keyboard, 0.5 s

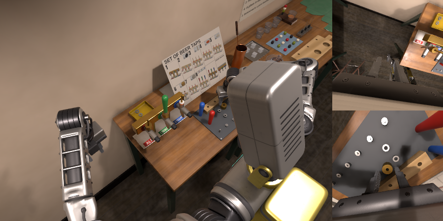R 294 1003 740, 0 100 0, -98 0 -17, 40. L -255 700 311, 0 100 0, 72 0 70, 34. Base. Camera 1052, -2 82 57, 100 3 0

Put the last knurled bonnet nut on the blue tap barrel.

R> d1 f23
